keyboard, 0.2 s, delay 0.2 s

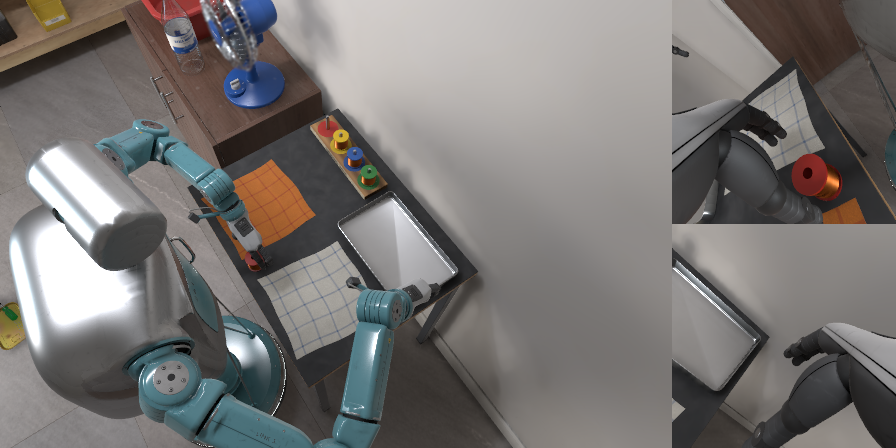R 146 1038 331, 0 100 0, 84 0 55, 96, tips 15 -12 123, 21 106 124, 4 106 125. L -241 1168 520, 0 100 0, -69 0 73, 86, tips 15 4 124, 21 -97 125, 4 -97 125. Base. Camera 1250, -1 89 46, 100 2 0

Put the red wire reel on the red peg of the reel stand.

L> a1 f1 x2 thumb 0 -3 0 index 0 2 0 middle 0 2 0
